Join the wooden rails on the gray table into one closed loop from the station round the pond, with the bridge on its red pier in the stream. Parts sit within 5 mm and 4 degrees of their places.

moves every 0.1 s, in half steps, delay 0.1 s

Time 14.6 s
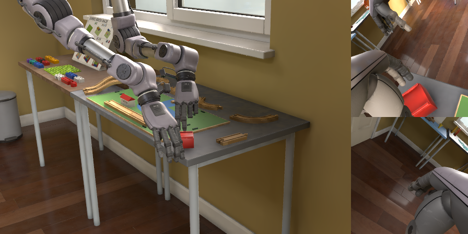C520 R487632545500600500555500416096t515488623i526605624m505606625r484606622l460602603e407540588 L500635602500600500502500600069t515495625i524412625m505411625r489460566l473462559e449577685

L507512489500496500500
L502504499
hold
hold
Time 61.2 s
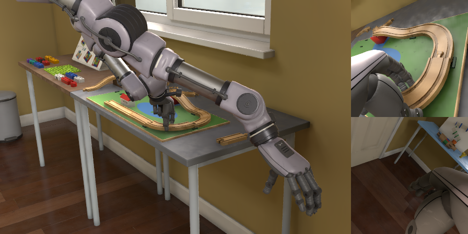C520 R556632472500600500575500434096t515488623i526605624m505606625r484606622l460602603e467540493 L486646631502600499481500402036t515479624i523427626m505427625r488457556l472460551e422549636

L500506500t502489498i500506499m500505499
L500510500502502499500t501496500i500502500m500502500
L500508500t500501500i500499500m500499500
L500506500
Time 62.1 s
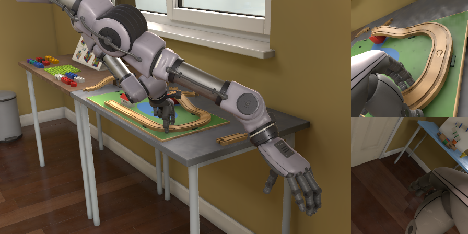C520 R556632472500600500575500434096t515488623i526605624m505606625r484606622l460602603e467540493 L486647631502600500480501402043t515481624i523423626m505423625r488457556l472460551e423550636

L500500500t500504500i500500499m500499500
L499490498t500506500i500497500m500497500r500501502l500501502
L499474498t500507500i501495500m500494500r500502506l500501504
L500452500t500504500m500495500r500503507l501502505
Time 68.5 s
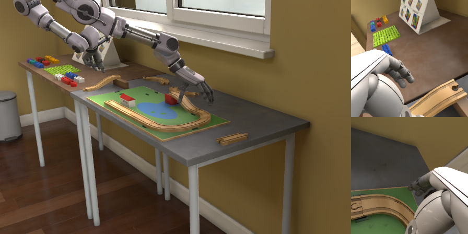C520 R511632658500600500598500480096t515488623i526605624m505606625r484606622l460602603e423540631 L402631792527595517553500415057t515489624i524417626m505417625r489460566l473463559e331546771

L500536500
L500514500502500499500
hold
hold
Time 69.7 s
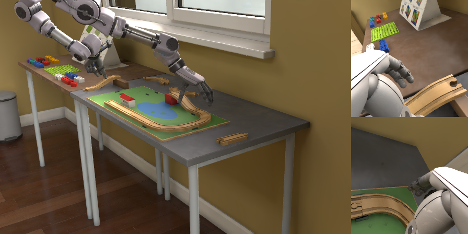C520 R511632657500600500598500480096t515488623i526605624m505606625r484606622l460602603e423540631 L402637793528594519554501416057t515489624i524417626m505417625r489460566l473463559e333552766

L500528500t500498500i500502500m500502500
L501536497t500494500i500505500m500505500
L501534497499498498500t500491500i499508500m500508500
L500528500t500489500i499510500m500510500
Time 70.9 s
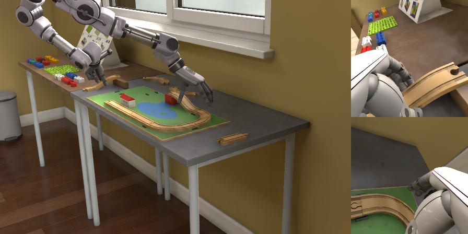C520 R511632657500600500598500480096t515488623i526605624m505606625r484606622l460602603e423540631 L402646793529594519555500416035t515478624i523428625m505427625r489460561l473463556e335557761

L502478499500504500500r500499497l500500498
L504458495500508500500
L524440481500520500500r500499497l500499498
L546436464500530500500
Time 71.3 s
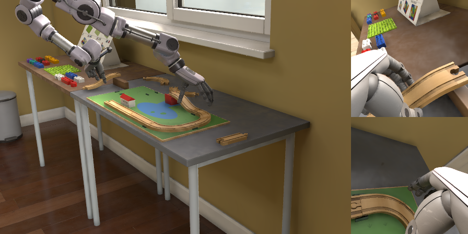C520 R511632657500600500598500480096t515488623i526605624m505606625r484606622l460602603e423540631 L403640792529594518551500414035t515478624i523428625m505428625r488459558l473463554e333553764

L572454444500542500500
L585474432500548500500r500499499l500499498
L595490424500556500500
L595498424500558500500
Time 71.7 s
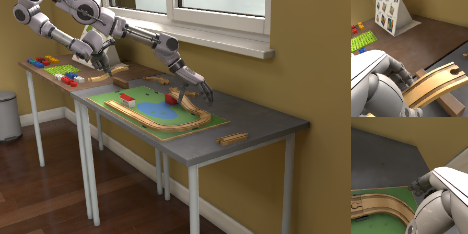C520 R511632657500600500598500480096t515488623i526605624m505606625r484606622l460602603e423540631 L418631780533594508523500403035t515478624i523428625m505428625r488458556l473461552e334558757

L594502427500560500500
L596500423500564500500
L596500423499564498500
L597500425499564498500
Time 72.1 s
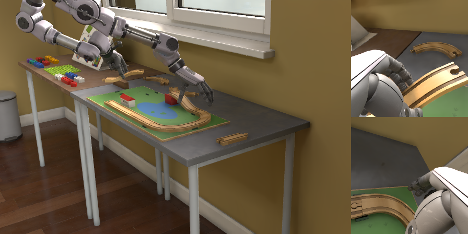C520 R511632657500600500598500480096t515488623i526605624m505606625r484606622l460602603e423540631 L435631766533594496486500401035t515478624i523428625m505428625r488458556l472461551e338563750

L596502426497562499500
L597500425497562499500
L599502424499558498500
L599502424500554500500
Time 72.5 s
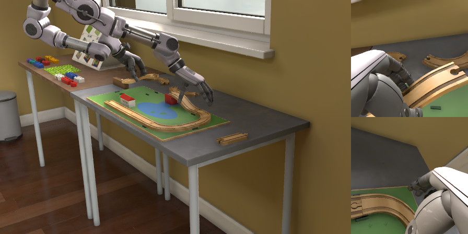C520 R511632657500600500598500480096t515488623i526605624m505606625r484606622l460602603e423540631 L457632748527594480441500419035t515478624i523428625m505428625r488458556l472461551e351571743

L592510428498548501500
L583518436497540499500
L554530457499526498500
L526536478500516500500
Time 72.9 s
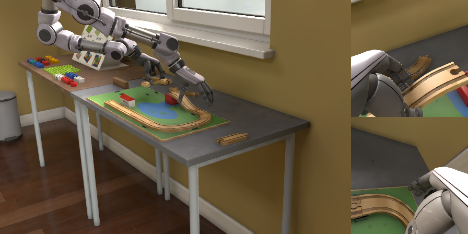C520 R511632657500600500598500480096t515488623i526605624m505606625r484606622l460602603e423540631 L475634734520594472419500442035t515478624i523428625m505428625r488458556l472461551e366576736

L508526493
hold
hold
L498502501
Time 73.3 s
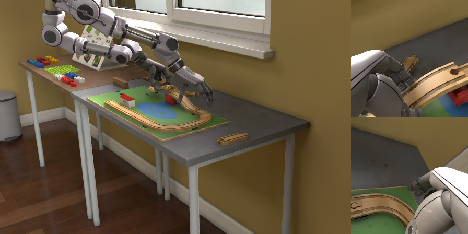C520 R511632658500600500598500480096t515488623i526605624m505606625r484606622l460602603e423540631 L477638732519594472416500445035t515478624i523428625m505428625r488458556l472461551e368576735

hold
L501504497499500503500
L502506496
L503508498
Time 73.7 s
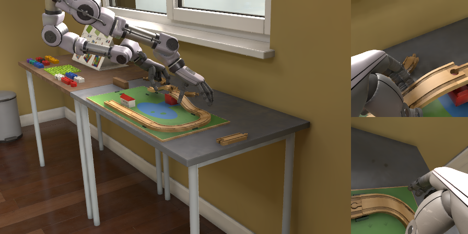C520 R511632658500600500598500480096t515488623i526605624m505606625r484606622l460602603e423540631 L477639732518594471416499445035t515478624i523428625m505428625r488458556l472461551e368576735

L500512500
L500512500
L500512500
hold
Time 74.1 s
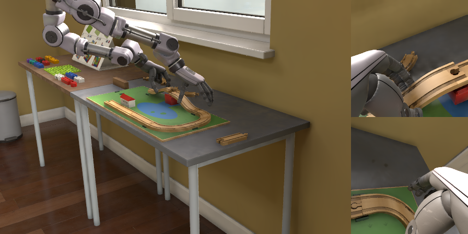C520 R511632657500600500598500480096t515488623i526605624m505606625r484606622l460602603e423540631 L477641732517594471416499445035t515478624i523428625m505428625r488458556l472461551e369576734

L500502500
hold
hold
L500504500
L502506499t501489498i500506499m500505499l500499500
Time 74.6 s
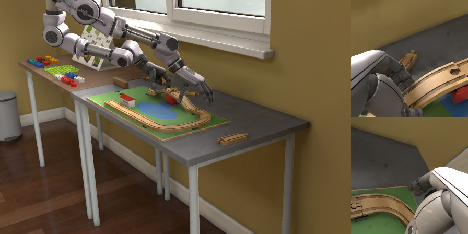C520 R511632657500600500598500480096t515488623i526605624m505606625r484606622l460602603e423540631 L477642732517594471416499445035t515478624i523428625m505428625r488458556l472461551e369576734

L501508497t500496500i500502500m500502500
L501508497t500501500i500499500m500499500l500501500
L500506500l500501500
Lt500501500i500499500m500499500
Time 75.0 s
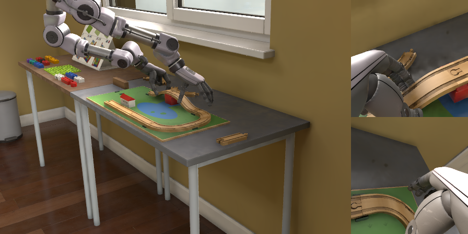C520 R511632657500600500598500480096t515488623i526605624m505606625r484606622l460602603e423540631 L477643731517594471416499445038t515480624i523427625m505427625r488458556l472461551e370576734

Li500499500m500499500
Lt500503500i500497500m500497500
Lt500503500i500496500m500496500
Lt500503500i500498500m500497500
L500496500t500501500m500499500r500502505l500501504
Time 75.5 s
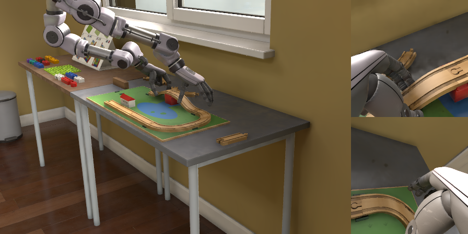C520 R511632657500600500598500480096t515488623i526605624m505606625r484606622l460602603e423540631 L477644731517594471416499445044t515483624i523423625m505423625r488458556l473461551e370577734

L500482500501500502500t500503500i500498500m500498500r500503506
L505466504504500502500t500502500m500499500r500502508l500502505
L519454521510498506500t500504500i500496500m500496500l500500505
L539454542518494511500t501501500i500499500m500499500r500500504l500500504
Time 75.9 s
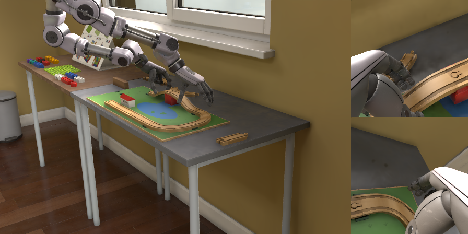C520 R511632657500600500598500480096t515488623i526605624m505606625r484606622l460602603e423540631 L478640732517595472416499445048t514485624i523422625m505421625r489460562l473462555e369576734

L558466564525492515500t501504500i500496500m500496500
L566488573527492519500
L565508571527492519500t500503500
L553524559522494515500
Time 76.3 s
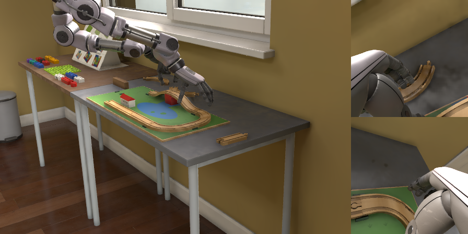C520 R511632657500600500598500480096t515488623i526605624m505606625r484606622l460602603e423540631 L487634744508599487419499441055t515488624i524418625m505418625r489460566l473462559e382576737

L534534538515494510500
L515536517510496506500
L502526503
hold
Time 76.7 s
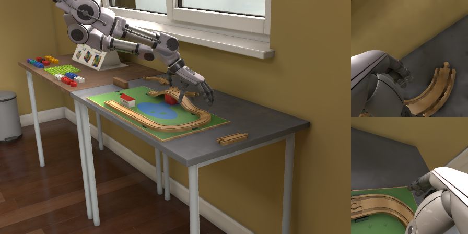C520 R511632658500600500598500480096t515488623i526605624m505606625r484606622l460602603e423540631 L495641753500600500421500438057t515489624i524417625m505417625r489460566l473462559e396574736

hold
hold
L500514500
L500528500t500497500i500502500m500502500
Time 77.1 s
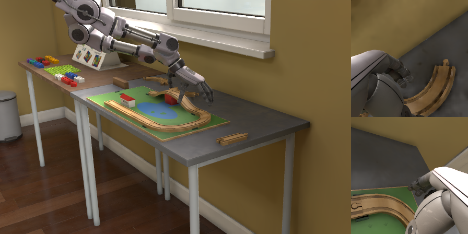C520 R511632658500600500598500480096t515488623i526605624m505606625r484606622l460602603e423540631 L495641753500600500421500438057t515489624i524417625m505417625r489460566l473462559e396574736

L500534500t500494500i499506500m500505500
L499534498t500491500i499509500m500508500
L500526500t500489500i499511500m500510500
L500518500t500497500i500503500m500504500
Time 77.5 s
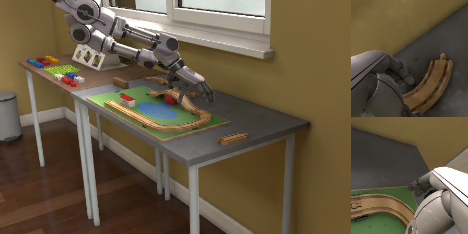C520 R511632657500600500598500480096t515488623i526605624m505606625r484606622l460602603e423540631 L495648753500600500421500438047t515484624i523422625m505422625r489460566l473462559e398574734

Lt500497500i500501500
Lt501491498i500502499m500502499r500499498l500500498
Lt501486497i500506499m500505498r500500497
L500502500l500500497
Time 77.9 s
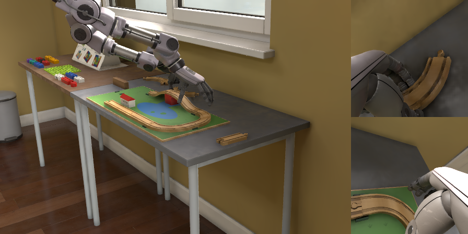C520 R511632657500600500598500480096t515488623i526605624m505606625r484606622l460602603e423540631 L495650753500600500421500438039t515480624i523426625m505426625r489460565l473462559e398574734

Lt501486497i499509499m500508498r500500497
Lr500500497l500500498
L500498500l500500498
L498482501500502500500r500500497l500500498
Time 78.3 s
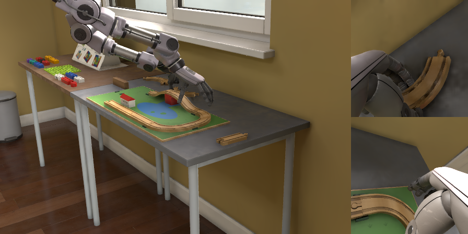C520 R511632657500600500598500480096t515488623i526605624m505606625r484606622l460602603e423540631 L495650753500600500421500438036t515478624i523427625m505427625r489460561l473462555e398574734

L496460500500506500500
L482434497500512500500r500499497l500499498
L461420493500520500500
L428434488500526500500
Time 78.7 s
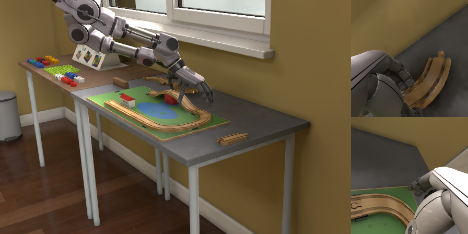C520 R511632657500600500598500480096t515488623i526605624m505606625r484606622l460602603e424540631 L492640752500600500418500443036t515478624i523427625m505427625r488459558l473462553e390575738

L402456487500530500500r500499499l500499499
L387480485499534503500
L382492483499538503500
L382500483498538501500r500499499l500499499
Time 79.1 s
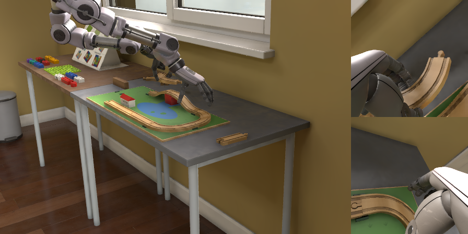C520 R511632657500600500598500480096t515488623i526605624m505606625r484606622l460602603e424540631 L472632750500600500407500462036t515478624i523427625m505427625r488458557l472461552e366573747

L379502483498540501500
L382502483498540501500
L379502483500540500500
L382502483500536500500
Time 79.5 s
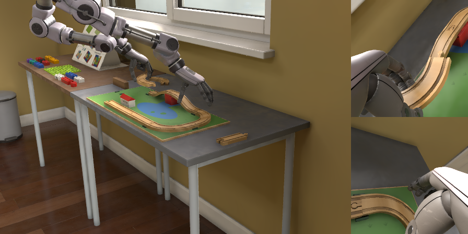C520 R511632657500600500598500480096t515488623i526605624m505606625r484606622l460602603e423540631 L448632746500600500401500489036t515478624i523427625m505427625r488457556l472460551e343564754

L379502483498534501500
L382502483498532501500
L385504486498528501500
L410522488498520501500
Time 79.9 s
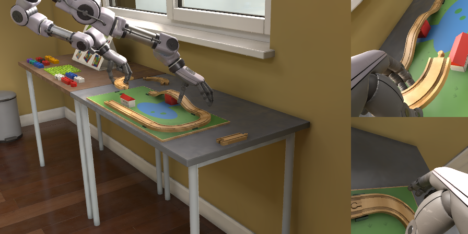C520 R511632657500600500598500480096t515488623i526605624m505606625r484606622l460602603e424540631 L427632743500600501401500510036t515478624i523427625m505427625r488457556l472460551e328554757

L440542493498512501500
L472550496498506501500
L490546499
L500526500
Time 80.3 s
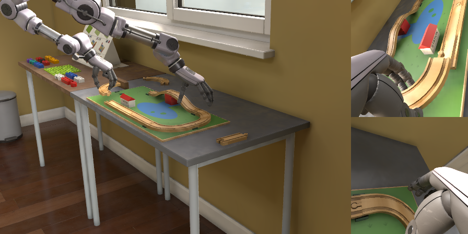C520 R511632657500600500598500480096t515488623i526605624m505606625r484606622l460602603e423540631 L413639741500600500402500520036t515478624i523427625m505427625r488457556l472460551e321549754

hold
hold
L500500500
hold
L503504501497498499500
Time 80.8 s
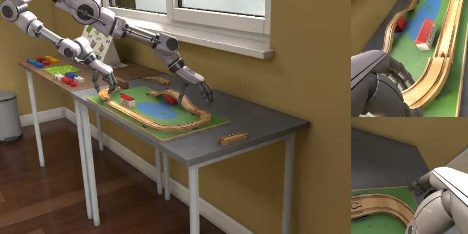C520 R511632657500600500598500480096t515488623i526605624m505606625r484606622l460602603e423540631 L413642741499600500402499521036t515478624i523427625m505427625r488457556l472460551e322550753

L505506504495498499500
L502506503
L501504502
L499506498
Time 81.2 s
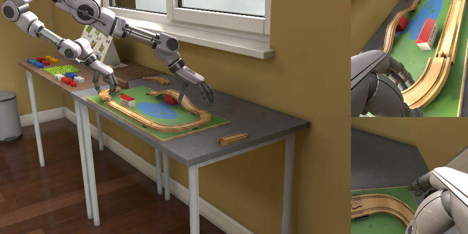C520 R511632658500600500598500480096t515488623i526605624m505606625r484606622l460602603e423540631 L413643741500600497402501520036t515478624i523427625m505427625r488457556l472460551e323551754

L500508500
L500510500
L500510500
hold
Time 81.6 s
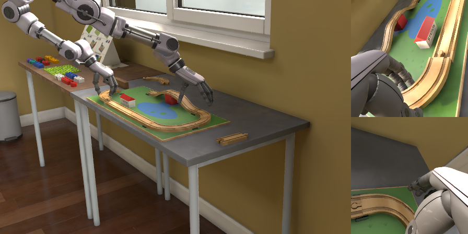C520 R511632658500600500598500480096t515488623i526605624m505606625r484606622l460602603e423540631 L413645741500600497402500520036t515478624i523427625m505427625r488457556l472460551e323551753

L500502500
hold
hold
L502502499
L502506499t501489498i500506499m500505499
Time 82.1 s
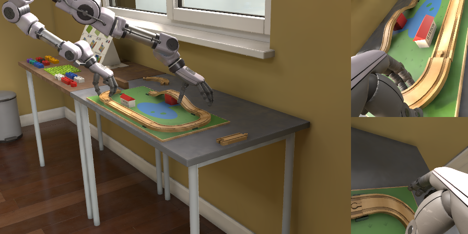C520 R511632657500600500598500480096t515488623i526605624m505606625r484606622l460602603e423540631 L413646741500600497402501520036t515478624i523427625m505427625r488457556l472460551e324552753

L502510499t500496500i500502500m500502500
L500510500t500501500i500499500m500499500
hold
Li500499500m500499500
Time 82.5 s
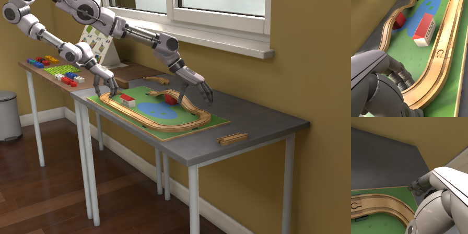C520 R511632657500600500598500480096t515488623i526605624m505606625r484606622l460602603e423540631 L414647741500600497402501520040t515480624i523426625m505425625r488457556l472460551e324553752

Lt500501500i500499500m500499500
Lt500503500i500497500m500497500
Lt500504500i500496500m500496500
Lt500505500i500497500
L500498500t500503500i500499500m500499500
L501480502502498499500t500505500i500498500m500497500r500501503l500501502
L506460506502496499500t500502500m500498500r500501505l500502505
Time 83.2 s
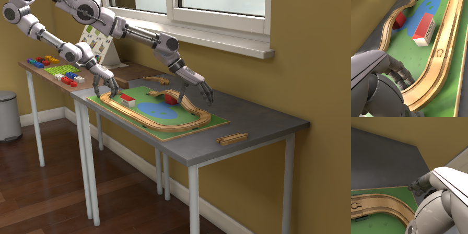C520 R511632657500600500598500480096t515488623i526605624m505606625r484606622l460602603e423540631 L413647741500600497402500520048t515485624i523422625m505421625r488458556l472460551e324552752

L523450528500490500500t500503500i500497500m500497500r500501506l501502506
L547450553500482500500t500501500m500499500r500501506l500501505
L569466578500476500500t500502500i500497500m500498500r500501505l500501504
L577482589502472499500t500502500r500501504
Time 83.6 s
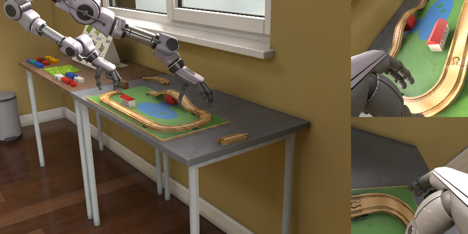C520 R511632657500600500598500480096t515488623i526605624m505606625r484606622l460602603e423540631 L420637749500600498401500511053t515487624i524419625m505419625r489459563l473462557e328548765

L579496593502468499500
L579498593502466499500
L578500591503464501500
L580500594503462501500
